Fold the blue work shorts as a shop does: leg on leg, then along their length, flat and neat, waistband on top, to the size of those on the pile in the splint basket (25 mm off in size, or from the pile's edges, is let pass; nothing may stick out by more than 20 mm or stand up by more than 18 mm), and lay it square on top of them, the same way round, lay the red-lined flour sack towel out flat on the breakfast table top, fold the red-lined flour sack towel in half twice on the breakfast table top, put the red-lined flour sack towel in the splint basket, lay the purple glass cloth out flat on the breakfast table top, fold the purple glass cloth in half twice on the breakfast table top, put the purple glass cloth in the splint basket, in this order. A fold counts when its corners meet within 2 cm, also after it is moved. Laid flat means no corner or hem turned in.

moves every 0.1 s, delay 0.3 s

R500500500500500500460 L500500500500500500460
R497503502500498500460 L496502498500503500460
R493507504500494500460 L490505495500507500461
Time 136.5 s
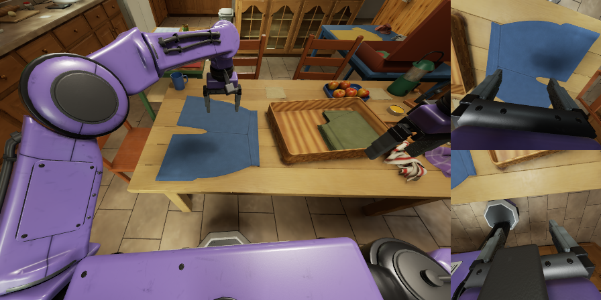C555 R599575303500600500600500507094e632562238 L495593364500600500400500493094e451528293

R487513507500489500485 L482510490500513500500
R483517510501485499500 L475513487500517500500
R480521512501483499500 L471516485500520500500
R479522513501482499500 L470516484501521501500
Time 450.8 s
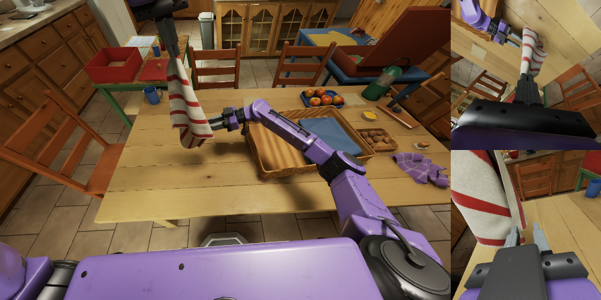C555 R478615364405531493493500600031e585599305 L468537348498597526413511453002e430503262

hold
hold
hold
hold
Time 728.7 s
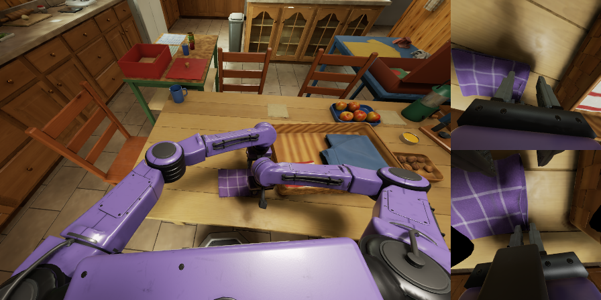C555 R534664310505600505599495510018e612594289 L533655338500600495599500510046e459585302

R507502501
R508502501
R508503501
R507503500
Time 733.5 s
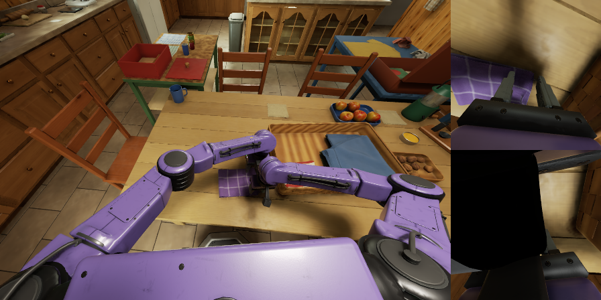C555 R533666311492600504599507510046e615594283 L531666337493600494599507509046e465590298

hold
R499501500500500501492 L499502500499500501492
hold
R498501500500500501492 L498502500499500502492
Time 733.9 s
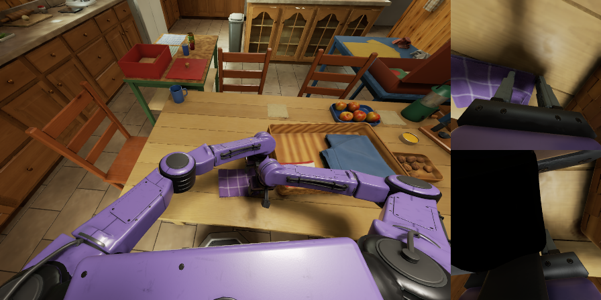C555 R533668312491600504599508510046e615595284 L531668338492600494599508509046e466591298

R497501500500500502500 L496502500500500502500
R495501500500500502492 L494502500500500503492
R495501500499499502500 L492502500500500503500
R495502500499499502500 L493502500499500503500
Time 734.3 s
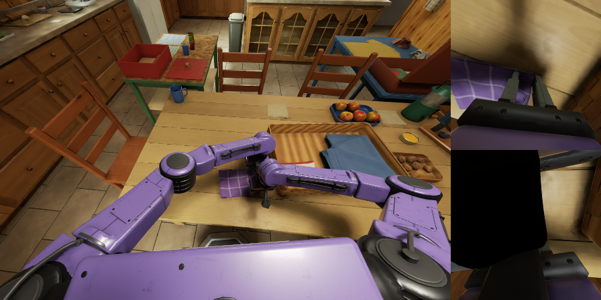C555 R532668311490599504599509510030e615595283 L530668337492599494599509509031e466591298

L494502500499500503500
R498501500500500501500
hold
R499501500500500500503
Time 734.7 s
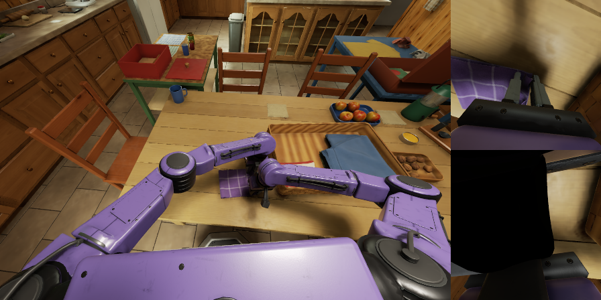C555 R531668311488599504599512511022e615595284 L529668337489599494599511509024e466591298

hold
R499501500500500500497
hold
hold
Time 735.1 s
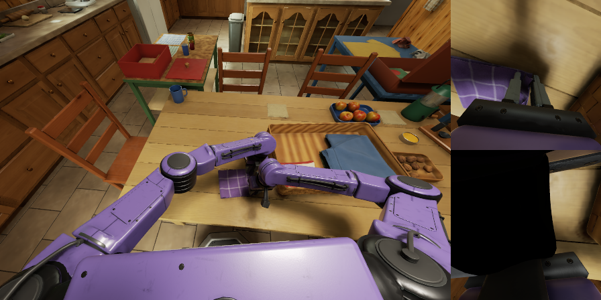C555 R530668311487599504599513511023e615595283 L529668337488599494599512509024e467591298

hold
hold
hold
R500501500500500500503
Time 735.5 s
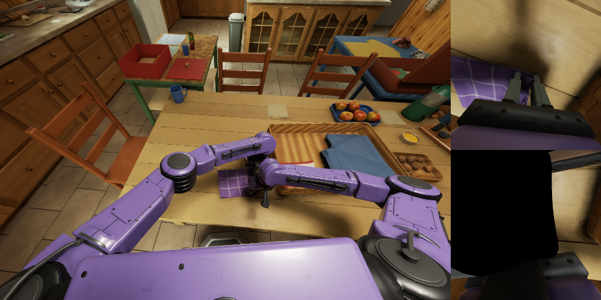C555 R530668311487599504599513511022e615595283 L529668337488599494599512509024e467591298

R499501500500500500492 L496502500500500501492
R499502500500500500492 L495502500
R497502500500500501492 L495502500500499502493
R496502499500500501493 L495502500
R496502499 L495502500499500502496
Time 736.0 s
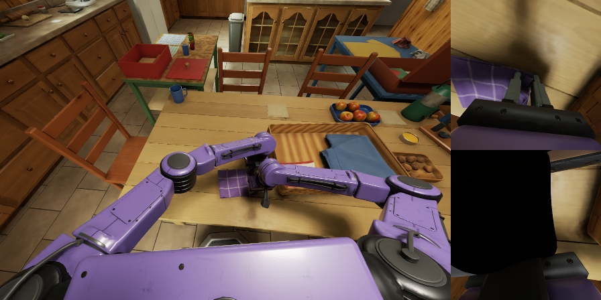C555 R530668311486599504599513511020e615595283 L529668337488599494599512509017e466591298

R496503499499500501496 L495502500499500502500
L496504500499500502497
R497503500499500501500 L497504500
L498504500
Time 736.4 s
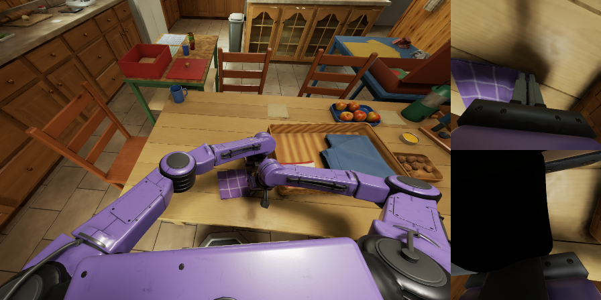C555 R529668311485599504598514511010e615595284 L527668337487599494599514509007e466591298

R499503499500500500497
L499502500500500500497
hold
hold
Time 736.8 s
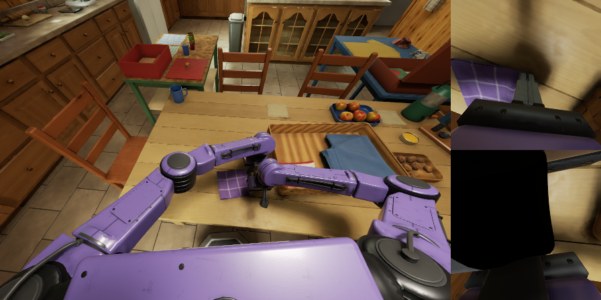C555 R528668311484599504598515511008e615595284 L526668337485599493598516509004e466591298

R500500499e500504498 L499500500500500499500
R499497499 L499497500
R499493499500500498500 L498493500500500498500
R498490500 L498489500500500498500
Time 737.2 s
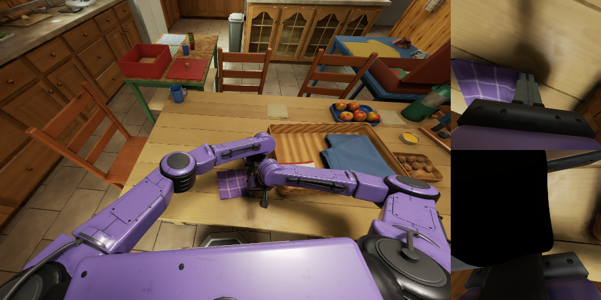C555 R528668311484599504598515511007e615595284 L526668337485599493598516509003e466591298

R497488500500500498500 L497487500501500498500
R497488500500500498500 L497487500
R497489499 L497490500500500499500
R498492499 L498493500
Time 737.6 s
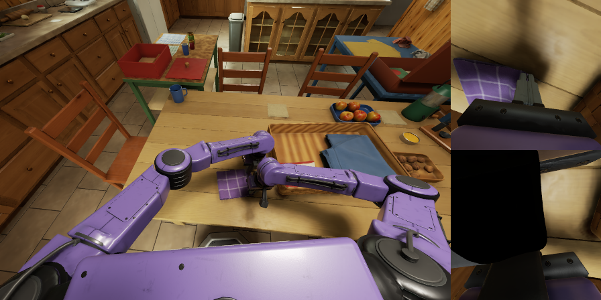C555 R528665311486599504598514511007e615595284 L526665337487599493599514509003e463590299

hold
hold
hold
hold
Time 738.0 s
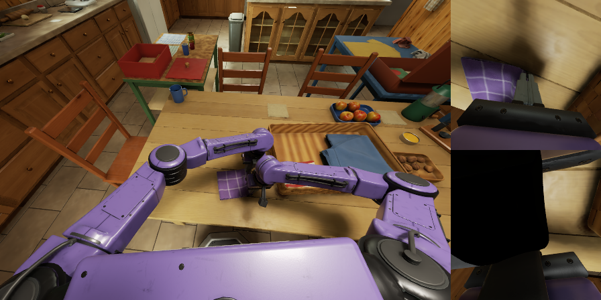C555 R527662311487599504599512511007e614594285 L525662337488599493599512509003e460587301

hold
R498494500500500499500 L498494500500500499500
R497488500500500498500 L497487500
R494479500 L494479500501500498500e482492507
R493475499500501497500 L492475499501500497500
R491472499500501497500 L491473499500500497500
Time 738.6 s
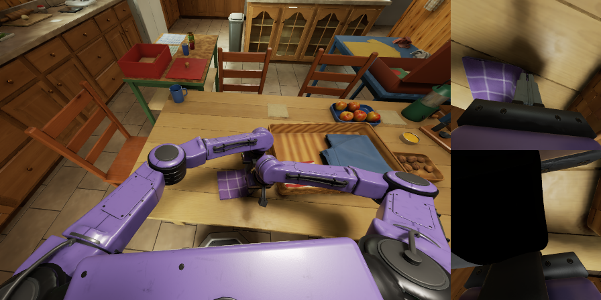C555 R527661311487599504599512511007e614594286 L525662336488599493599512509003e459587302

R490472499500500496500e491494515 L490472499500500497500
R489473499500500497500 L490472499
R489473498500500497500 L489472499500500497500
R488473498500500497500 L488473499500500497500
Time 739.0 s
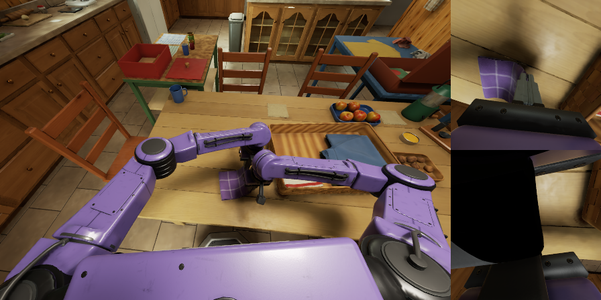C555 R524652311491599505599509510007e612591289 L522652336492599494599509509003e453584304

R487473498500500497500 L487473499500500497500e478488504
R486474499500500497500 L486474499500500497500e478488503
R486474499500500497500 L486474499e480488502
R487474498 L486474499500500498500e479489501
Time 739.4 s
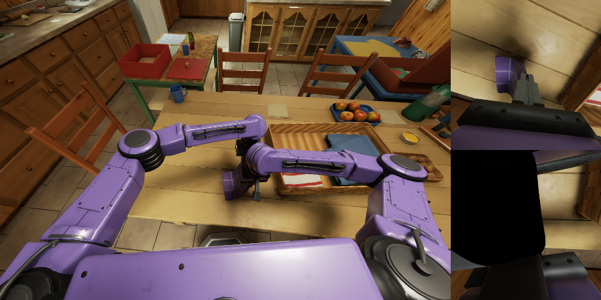C555 R521644310494600505599506510007e607588295 L519644336495600495599506510003e445578306

R486474498500500498500 L486474498500500498500
R486474498500500498500e482484515 L485474498
R484475498500500498500e481484515 L484475498500499498500
R483477499500499498500e481486514 L482477499
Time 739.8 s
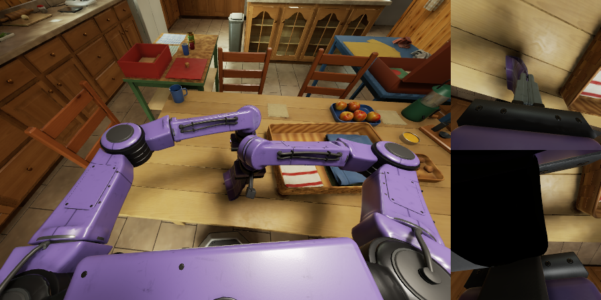C555 R516633310497600505599502510007e602583301 L514633335498600495600502509003e438574307

R482478500500498499500 L480478500500497499500
R481481502500496499500 L478480502499496500500
R480482504500495499500 L477482503499494500500
R479484506500494500500 L475484505499494500500
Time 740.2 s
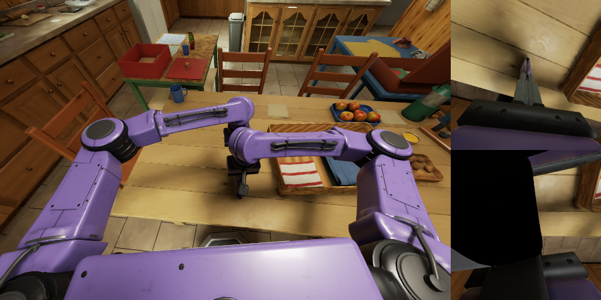C555 R510625309499600505599500511007e595577306 L508625335500600495599500510003e430570307

R479485507500494500500e480494509 L475486505500494500500
R479487507500494500500 L474487506500494500500
R479488508500494500500 L474488506500494500500e479495494
R479488509500494500500 L473488507500494500500e480496494
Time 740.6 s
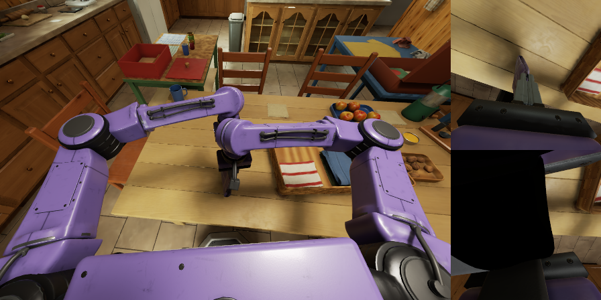C555 R503618311500600505599500517007e588572310 L500618336501600495599500517003e423565306

R479489509500494500500 L473489507500494500500
R479489509500494500500 L473489507500494500500
R479490509500494500500 L473490507500494500500
R478490508500493500500e479499505 L472490507500494500500
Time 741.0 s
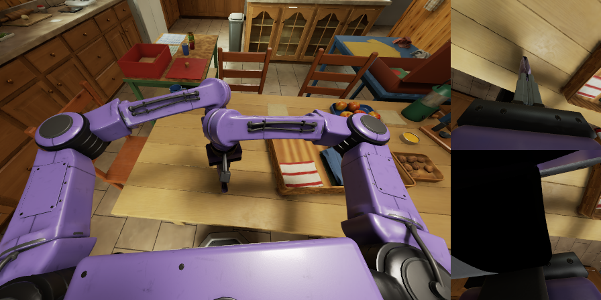C555 R497615313499600505597500523007e580570313 L491615338501600495597500523003e415562304

R478491508500493500500 L472491506500494500500e482497492
R478491508500493500500 L472491506500493500500
R478491508501493501500 L472491506500493500500
R478490508501493501500 L472490506500493500500
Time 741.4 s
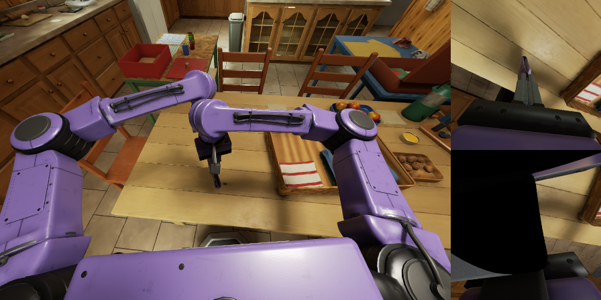C555 R488611316499600504595499531007e573569315 L481611340502600495595500531003e408561301

R478492507500493500500 L472491506500493500500
R478493507500494500500 L472492506500493500500
R477493508500494500500e476500500 L472493506500493501500e485498490
R477493508501493500500e477502500 L472494506500493501500e485501490
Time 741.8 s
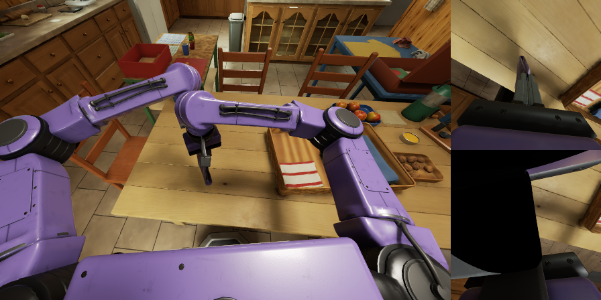C555 R482608319498600505593500538007e565568316 L472608342502600495593499538003e402559297

R478494508500493500500 L473494506500494500500
R482495506500494500500 L477495505500495500500
R487497505 L483496504500496500500
R493498502
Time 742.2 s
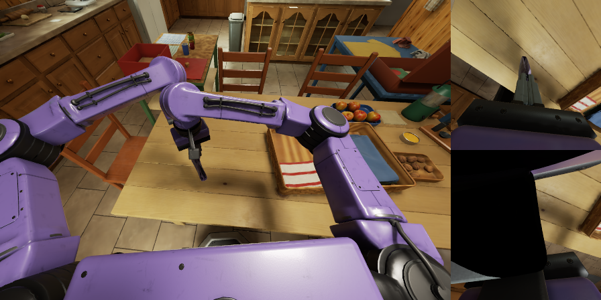C555 R473605322498600504589499546007e557567316 L461605344502600496589500546003e396558294

R498499501501499501500 L497499501
R500499500
hold
hold
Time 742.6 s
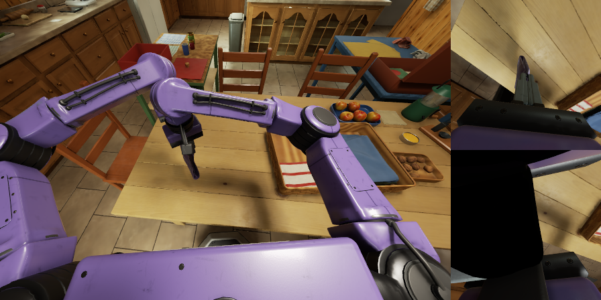C555 R468604323498600504587499550007e551567316 L456604346503600496587500550003e393558291

hold
B500500499
B500500494
B500500486
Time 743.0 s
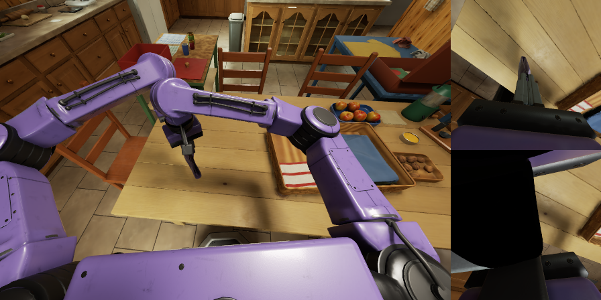C555 R468604323498600505587500550007e551567315 L455604346503600496587500550003e393558291

B500500476
R502500500 B500500467
L502500501 B500500459
B500500452
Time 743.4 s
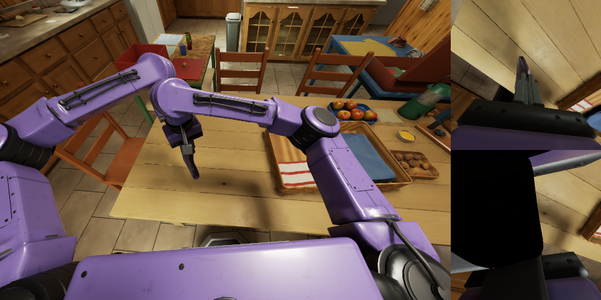C555 R468604323498600505587500550007e551567316 L455604346503600496587500550003e393558290

B500500445
B500500438
R501500500 B500500432
B500500426
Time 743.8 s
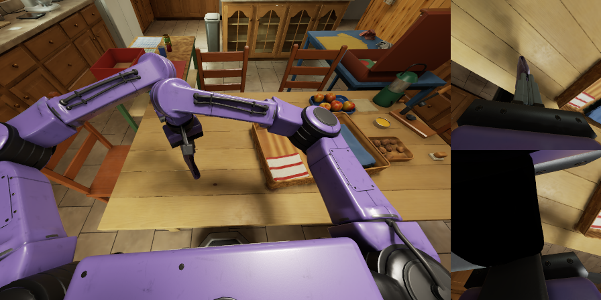C555 R468604323498600505587500550007e550567316 L456604346503600496587500550003e392558289

L501499500 B500500421
B500500417
B500500414
R501499499500501500500 L501500500500501500500 B500500412
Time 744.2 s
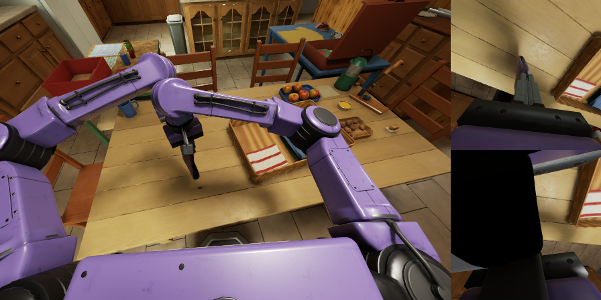C555 R468604324498600505587500550007e549567317 L456604346503600496587500550003e391558288

B500500410
R501500499500501500497 B500500409
B500500409
B500500410
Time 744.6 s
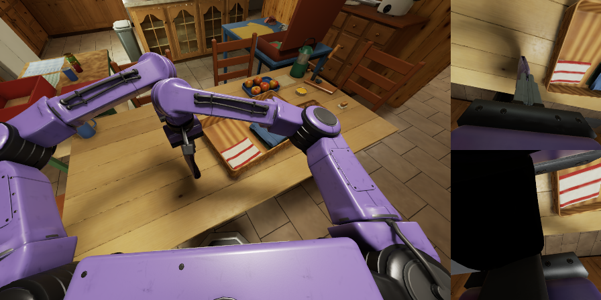C555 R468604324498600505587500550007e552567315 L456604346503600496587500550003e393558291

B500500411
B500500414
R500499500 B500500417
B500500422
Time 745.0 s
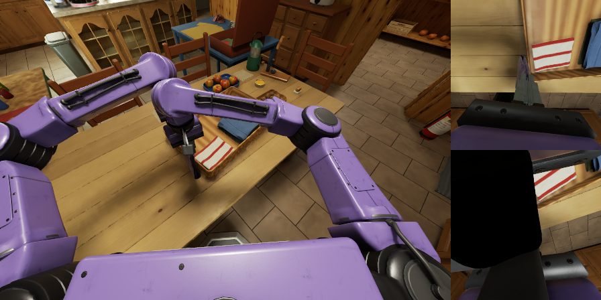C555 R469604323497600505587500549006e549567317 L456604346503600495587500550003e391558288

B500500426
B500500432
R499500499 B500500438
B500500445
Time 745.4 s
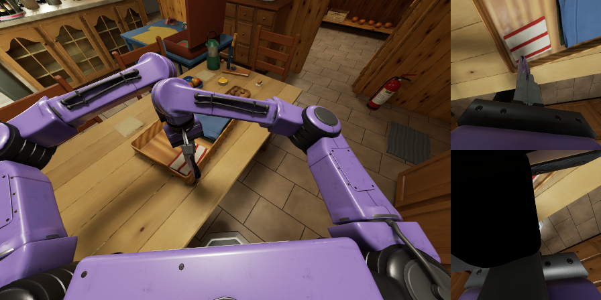C555 R469604324497600505587500549006e552567315 L456604346503600495587500550003e393558291

L499500499 B500500452
B500500460
B500500468
B500500477
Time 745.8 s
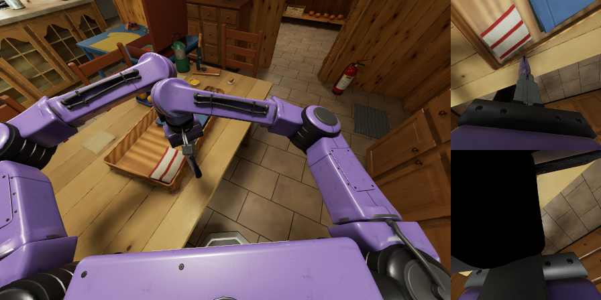C555 R468604324497600505587500550006e550567316 L456604346503600495587500550003e392558290

R499500499 L499499499 B500500485
L498499499
B503500504
B508500517
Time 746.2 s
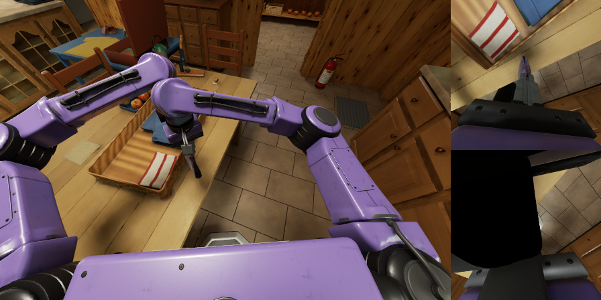C555 R468604324497600505587500550006e551567316 L456604346503600495587500550003e393558291

B515500530
R498500502 L498501502500499500500 B522501542
B528501552
R498500501 B533502562
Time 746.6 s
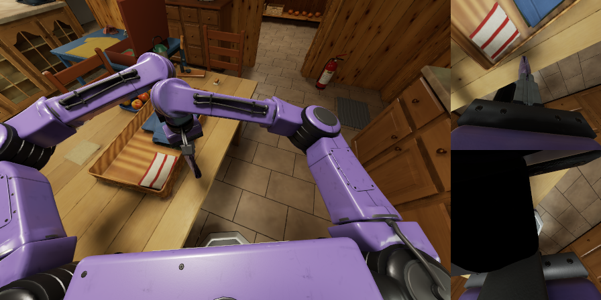C555 R468604324497600505587500550006e552567315 L455603346502600496587500550003e393558292

R498501500500499499500 B537502569
R499500499 L499500499 B540503577
B543503581
B544503584
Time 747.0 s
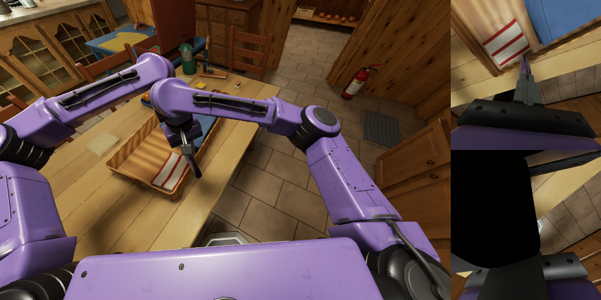C555 R468604323497600505587500549006e553566312 L455604346502600496586500550003e394557292

R499500500 B545504584
B545504585
B544504582
B541503576
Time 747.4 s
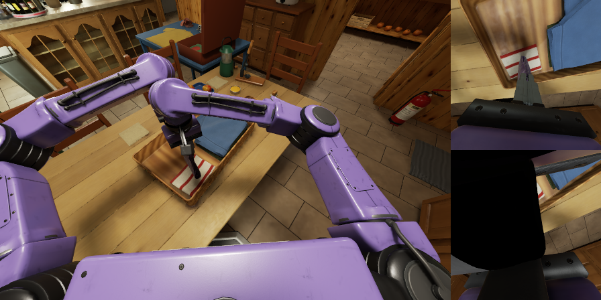C555 R468604323498600505586499550006e554566312 L455604345503600496587500550003e395557292

B538503571
B534502563
B529502554
R501500499500500501500 B523501543
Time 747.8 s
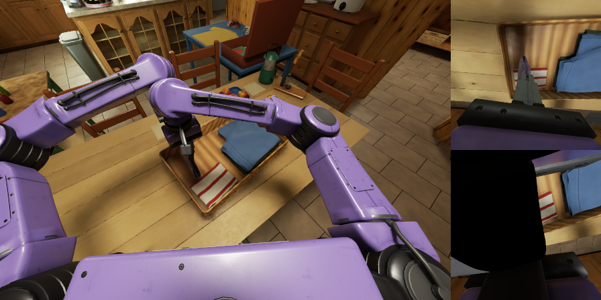C555 R468604323498600504587499550006e553566312 L455604345503600496587500550003e394557291

L501499499 B517501532
R502499499 L502499499 B511501520
hold
R502499499
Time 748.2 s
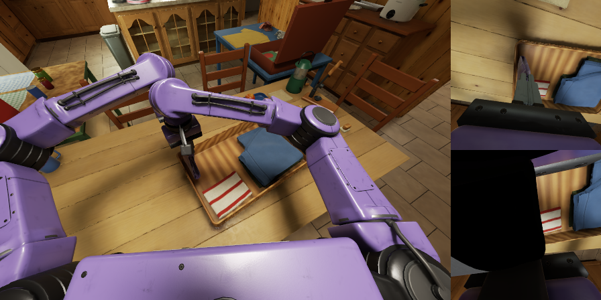C555 R468604323498600504587500550006e552566314 L455604345503600496587500550003e394558291

L501499499
hold
hold
hold
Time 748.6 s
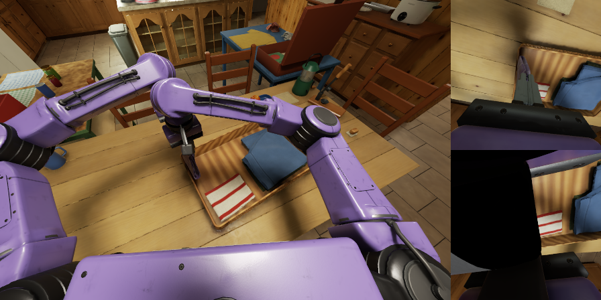C555 R468604323497600504587500550006e551566315 L455604346503600496587500550003e393558291

hold
hold
B500500500
hold
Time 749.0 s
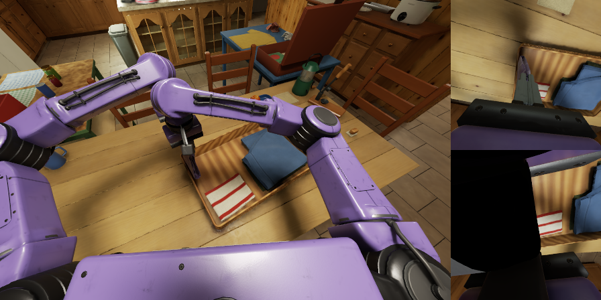C555 R468604323497600504587500550006e552566315 L455604346503600496587500550003e393557291

hold
hold
R501505500 L501505499
R502510499 L502510499
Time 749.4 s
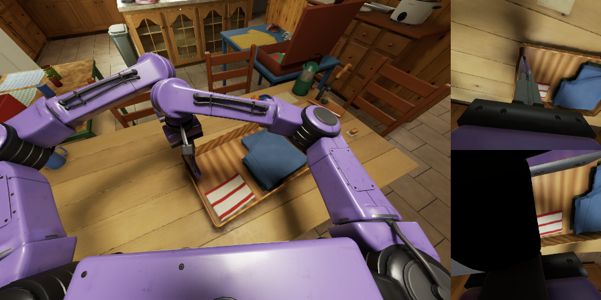C555 R468604323497600505587500550006e551566316 L455604346503600496587500550003e393557291

R503518499 L503518499
R503521499e504516501 L503522499e500505501
R503524499e504519500 L503525499e500512502
R503525499e504519500 L503524499e498516501
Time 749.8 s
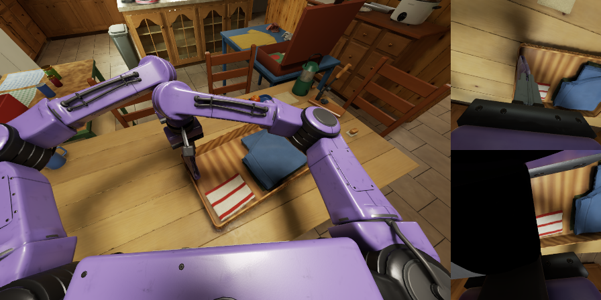C555 R468606323497600505587500550006e552567316 L456606346503600496586500550003e393558291

R503525499500499500500e504519499 L502525499
R503525499 L502525498500499500500
R502525499 L502525498
R502525499500499500500 L502525498500499500500
